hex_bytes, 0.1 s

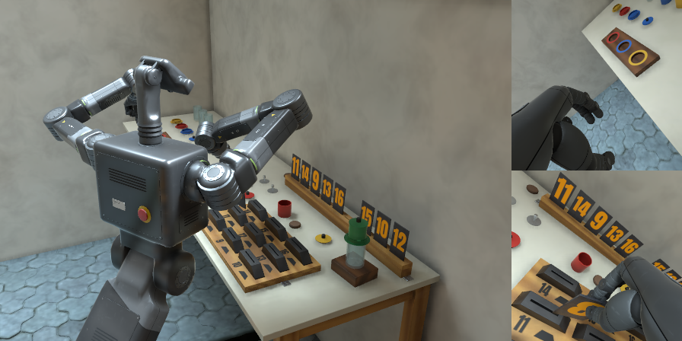R -62 665 1449, 5 100 2, 91 -5 41, 0, tips 14 38 125, 24 50 125, 6 54 124, -10 42 56, -22 42 51. L -472 560 1795, 0 100 0, 36 0 -93, 49, tips 15 -15 125, 24 -79 126, 6 -78 125, -10 -40 66, -21 -39 60. Base. Camera 850, 0 40 92, 100 1 0

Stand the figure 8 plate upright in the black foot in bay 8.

88670D8147F57FD801FFF8008008008008008008008008008008008008008008008008008008008008007EB800800800800800800800800800800800800800800800800800800
